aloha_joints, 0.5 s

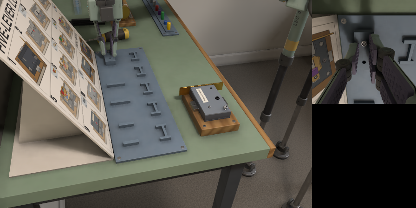R joints 54 98 -80 62 92 -102 -62, 816 -245 39, 0 0 -100, -95 32 0, 14. Torso joints 586. Camera 1123 472 467, -43 -65 -63, -85 53 3
[0.942, 1.704, -1.404, 1.090, 1.612, -1.780, -1.085, 0.12, 0.586]

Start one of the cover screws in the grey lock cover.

[0.943, 1.702, -1.403, 1.091, 1.611, -1.780, -1.085, 0.00, 0.586]
